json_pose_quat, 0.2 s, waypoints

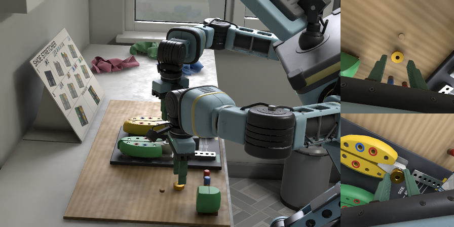R 536 -74 91, 0 0 -100, -78 -62 0, 28. L 493 238 54, 0 0 -100, 26 -96 0, 44. Base. Camera 485 1466 757, 3 -92 -39, -100 -5 3
{"right": {"position": [0.536, -0.074, 0.091], "rotation": [0.001, 0.900, -0.435, 0.000], "gripper": 0.028}, "left": {"position": [0.493, 0.238, 0.054], "rotation": [0.002, 0.991, 0.134, -0.003], "gripper": 0.044}, "base": [0.000, 0.000, 0.000]}

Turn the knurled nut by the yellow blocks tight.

{"right": {"rotation": [0.001, 0.807, -0.591, -0.001], "gripper": 0.037}, "left": {"position": [0.493, 0.237, 0.054]}, "base": [0.001, 0.000, 0.000]}
